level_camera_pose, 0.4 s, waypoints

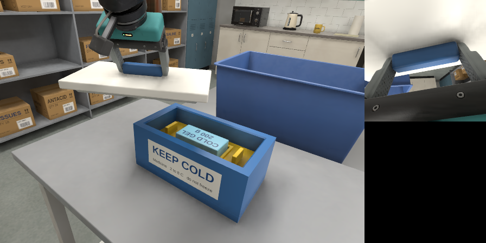R -82 131 486, 8 84 53, -99 0 15, 90. Camera 399, 2 48 88, 100 -4 0
R480533371508584553401500515090

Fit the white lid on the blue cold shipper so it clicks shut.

R497549359533584543420500560080
